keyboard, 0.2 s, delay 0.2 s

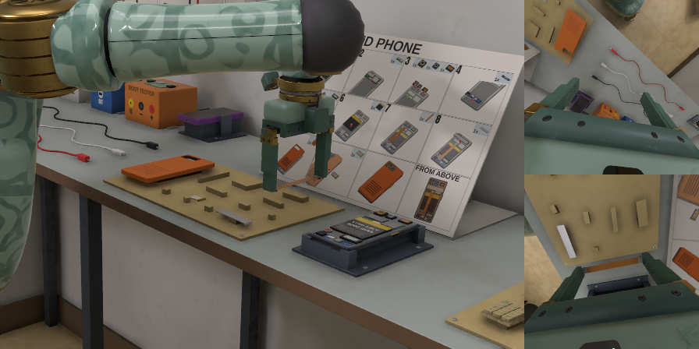R 67 360 1208, 0 100 1, 71 -1 70, 104. L -306 122 1540, 1 100 0, -93 1 37, 110. Camera 429, 1 29 96, 100 -4 0

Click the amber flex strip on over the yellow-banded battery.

R> d26 f2 s38 x3
